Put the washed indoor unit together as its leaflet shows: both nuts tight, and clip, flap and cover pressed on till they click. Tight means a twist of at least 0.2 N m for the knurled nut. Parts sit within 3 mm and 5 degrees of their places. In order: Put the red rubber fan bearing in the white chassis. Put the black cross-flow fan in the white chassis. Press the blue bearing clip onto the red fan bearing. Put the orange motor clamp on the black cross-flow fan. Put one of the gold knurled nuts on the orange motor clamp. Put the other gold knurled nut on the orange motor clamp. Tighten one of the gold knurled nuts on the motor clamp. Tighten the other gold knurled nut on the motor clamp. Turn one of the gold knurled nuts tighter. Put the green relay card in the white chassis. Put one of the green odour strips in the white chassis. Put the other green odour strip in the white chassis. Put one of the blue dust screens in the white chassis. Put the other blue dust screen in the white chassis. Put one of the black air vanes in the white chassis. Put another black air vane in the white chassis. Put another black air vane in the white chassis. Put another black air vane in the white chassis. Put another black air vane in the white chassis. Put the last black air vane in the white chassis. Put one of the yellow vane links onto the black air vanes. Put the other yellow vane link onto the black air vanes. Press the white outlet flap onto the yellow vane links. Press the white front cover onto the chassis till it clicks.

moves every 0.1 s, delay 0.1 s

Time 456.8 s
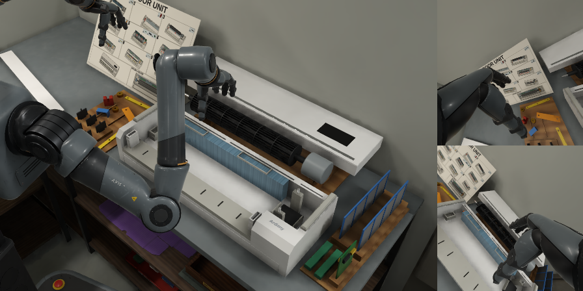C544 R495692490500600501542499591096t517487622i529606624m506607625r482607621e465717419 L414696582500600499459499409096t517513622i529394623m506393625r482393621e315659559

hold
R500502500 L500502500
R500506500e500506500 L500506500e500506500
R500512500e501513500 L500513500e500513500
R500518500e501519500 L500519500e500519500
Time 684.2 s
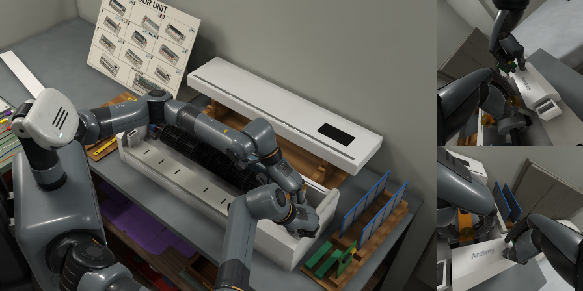C544 R552752431498598517600500510004t517532624i525561625m506544575r487540567e494714336 L545755454503600500421502561023t517475624i525435625m506435625r487460566e455723522

Rt500497500 Li500505500m500506500
Lt500495499i500503499m500503498
Lt502477494i499510496m500510495r500499498
L500501501t505462485i499517493m500517491r500500497
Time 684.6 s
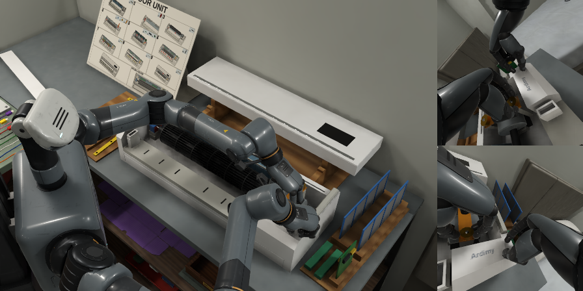C544 R552753431498598518600500510005t517531623i525561625m506544575r487540567e494714336 L545755454503600500421502561020t517475623i525438625m506439625r487460566e455723522

Lt506458480i498521491m500520489
L501500500500501500500t506458480i498522491m500522489r500500497
L501500500500508500500r500500497
L501500500500518500500
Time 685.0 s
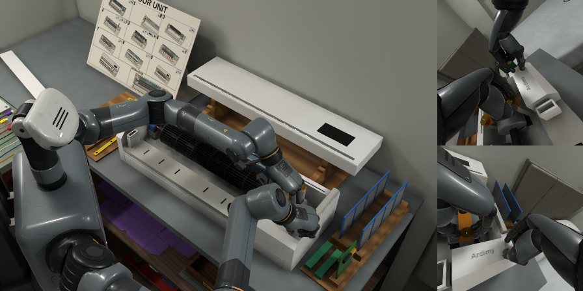C544 R552753431498598517600500510005t517531623i525561625m506544575r487540567e494714336 L545755454503600501422502563016t516471623i525439624m506439624r487460563e455723522

L501501500500526500500m500522488r500500497
L500501500500530501500
L500500500500530501500
L499500499500528500500i498523490r500499498
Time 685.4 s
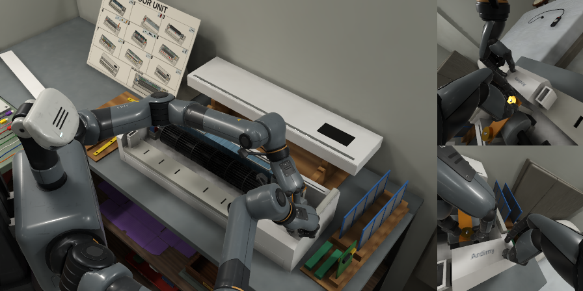C544 R552753431498598517600500510005t517531623i525561625m506544575r487540567e494714336 L545755454502600499452502588015t518471623i525438624m506440624r487460559e457722519

L499500499500524500500
Rt500499501 L499500499500520500500
L498500499500513500500m500520489r500499499
L498500499
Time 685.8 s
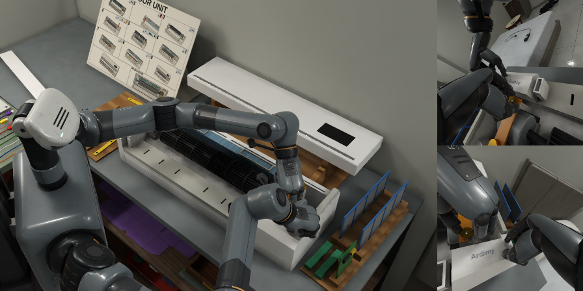C544 R552753431498598517600500510005t517531624i525561625m506544575r487540567e494714336 L545755454503600498483502598015t520471623i525438625m506441624r487459558e461721511

hold
Rt500500501
Lt500466486i498519493m500516492r500499499
Lt499486496i499507498m500506497r500499500
Lt500501500i500499500m500499500r500501500
Rt500499500 L499500500t500501500i500499500m500499500r500501501
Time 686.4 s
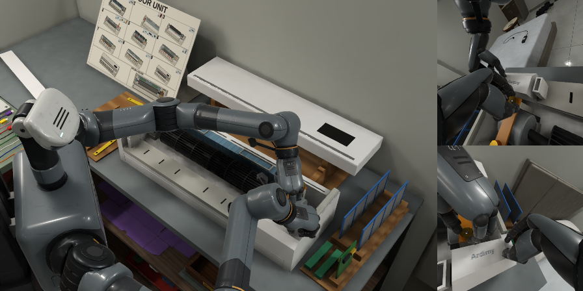C544 R552752431498598517600500510005t516531624i525561625m506544575r487540567e494714336 L545755454503600498485502599016t520471623i525438625m506440625r486457557e462721510

Lt500501500i500498500m500499500
Rt500499499 L500501500501500500500t500501500i500498500m500499500
Lt500504499i500495499m500495499r500500501
Lt498508500i501491500m500489499r500501504
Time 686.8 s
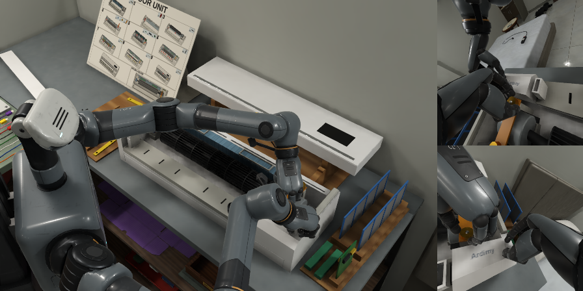C544 R552752431498598517600500510004t517532624i525561625m506544575r487540567e494714336 L544755454502600498485502599021t520474624i525436625m506437625r487458557e462721510

Lt498506500i501490500m500488499r500502506
Lt498502500i501490501m500494500r500501506
Rt500499501 Lt498499500i501490501m500499500r500500505
L501501499
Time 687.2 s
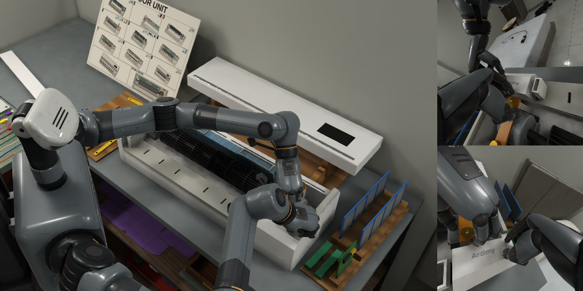C544 R552753431498598517600500510004t516532623i525561625m506544575r487540567e494714336 L544755454503600499485502599035t518480623i526431624m506426624r487460563e462721510

Li501490501m500501500r500500502
L502501499
L502501500
Rt500498501 L502500500
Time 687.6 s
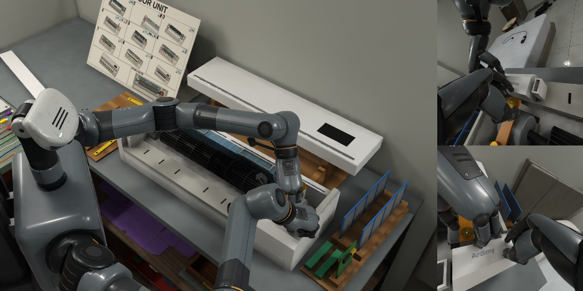C544 R552753431498598517600500510004t517532623i525561625m506544575r487540567e494714336 L544754454502600499485502599038t517479623i526423625m506427624r487460566e462721510

L502500501i500501500
L502499501i500505500
L502499500500497500500i499506500
Rt500498500 L502500500500480500500
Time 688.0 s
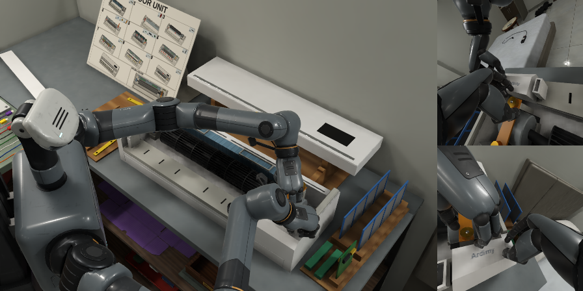C544 R552752431498598517600500510004t517532624i525561625m506544575r487540567e494714336 L545754454502600499485502599038t517479623i526423625m506427624r487460566e462720510

L502501501500461501500
Rt500498500 L501501501500452500500e480502530
L501502499499452499500
L501503498499469499500
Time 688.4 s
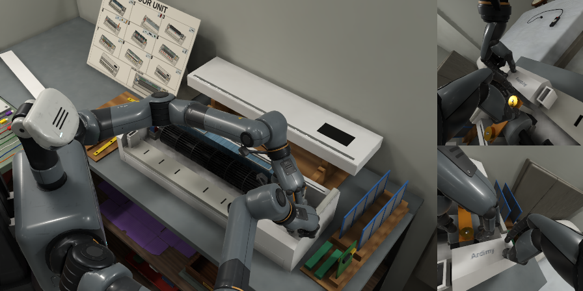C544 R552753431498598517600500510004t517532623i525561625m506544575r487540567e494714336 L545754454502600501440501580036t517479623i526427625m506427624r487460566e457722519

L501505499
hold
hold
hold
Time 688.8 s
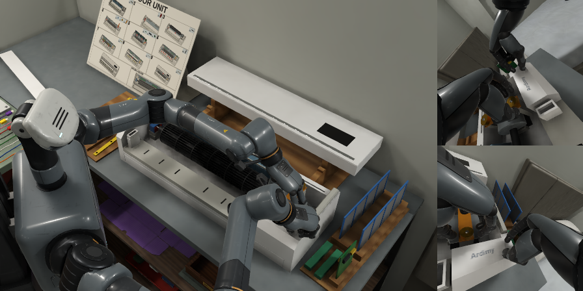C544 R552753431498598517600500510005t517531623i525561625m506544575r487540567e494714336 L545755454503600501420502561036t517479623i526427625m506427624r487460566e455722522

Rt500498501 Lt500499500i500502500m500501500
Lt500496500i500505500m500504500
hold
Lt500496500i500505500m500504500
Rt499498500 Lt500496500i500505500m500504500
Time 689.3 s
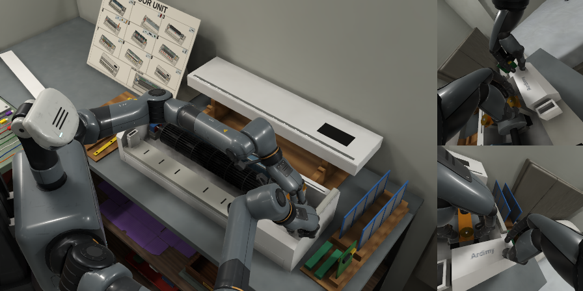C544 R552753431498598517600500510004t517532624i525561625m506544575r487540567e494714336 L545755454503600501421502561029t517477623i526431625m506430624r487460566e455722522

Li500505500m500504500
Lt500496500i500505500m500504500
L501501500t500501500i500505500m500504500
Rt500498501 Li500501500m500504500
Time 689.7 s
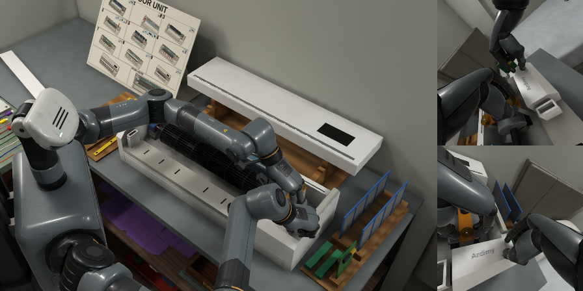C544 R552753431498598517600500510005t517531623i525561625m506544575r487540567e494714336 L545755454503600501421502561022t517474624i525436625m506435624r487460566e455722522

Li500500499m500504500
Lt500499500i500502499m500499500
Lt501484496i499510497m500506497r500500499
Lt503467488i498518494m500514493r500500497
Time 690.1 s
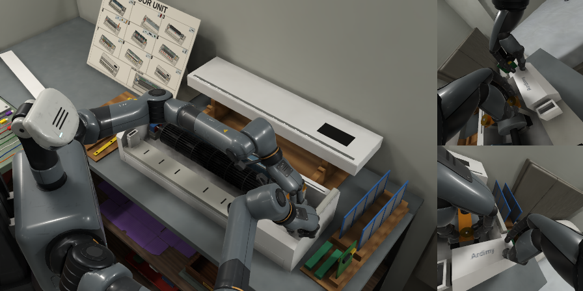C544 R552753431498598518600500510005t517531624i525561625m506544575r487540567e494714336 L545755454503600501421502561022t517475624i525437625m506438625r487460566e455722522

Lt505462483i498521492m500518491
Li498521492r500500497
L501500500500508500500t505469488i499518494m500514494r500500497
L501500500500518500500t505470488m500513494
